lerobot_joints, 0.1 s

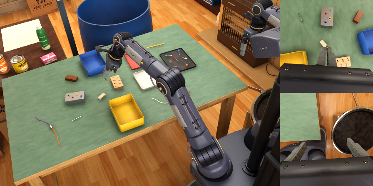R joints -3 -1 10 82 -20 103 9, 356 -268 179, 0 0 -100, 0 -100 0, 110. L joints -11 34 -27 45 -29 80 59, 602 430 151, 23 46 -86, 94 -34 7, 5. Torso joints 304. Base. Camera -449 670 1017, 67 -26 -69, -44 -89 -9
{"right_j1.pos": -3.1, "right_j2.pos": -1.0, "right_j3.pos": 10.1, "right_j4.pos": 82.0, "right_j5.pos": -19.8, "right_j6.pos": 102.9, "right_j7.pos": 9.4, "right_grip.pos": 100, "left_j1.pos": -11.2, "left_j2.pos": 34.5, "left_j3.pos": -27.2, "left_j4.pos": 44.7, "left_j5.pos": -28.7, "left_j6.pos": 80.0, "left_j7.pos": 58.9, "left_grip.pos": 4, "t1.pos": 304.4, "forward.pos": 0.0, "left.pos": 0.0, "turn_left.pos": 0.0}

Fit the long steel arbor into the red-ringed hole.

{"right_j1.pos": -3.1, "right_j2.pos": -0.9, "right_j3.pos": 10.1, "right_j4.pos": 82.0, "right_j5.pos": -19.8, "right_j6.pos": 103.0, "right_j7.pos": 9.4, "right_grip.pos": 100, "left_j1.pos": -5.7, "left_j2.pos": 37.4, "left_j3.pos": -28.3, "left_j4.pos": 41.8, "left_j5.pos": -30.7, "left_j6.pos": 72.1, "left_j7.pos": 54.0, "left_grip.pos": 0, "t1.pos": 304.4, "forward.pos": 0.2, "left.pos": 0.0, "turn_left.pos": 0.0}
